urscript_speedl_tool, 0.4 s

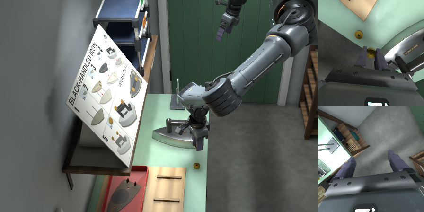R 247 1157 1823, -27 96 3, 55 13 83, 94. L 80 1301 1228, 0 100 0, -36 0 93, 25. Base. Camera 2178, -4 66 75, 100 6 0

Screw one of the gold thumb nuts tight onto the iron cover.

speedl(in_tool([0.000, 0.000, 0.000, 0.00, 0.00, 0.00]), a=5) # right
rq_move(0) # right
speedl(in_tool([0.005, 0.013, -0.165, 0.00, 0.01, -2.04]), a=5) # left
rq_move(255) # left
set_base([0.000, 0.000, 0.000])
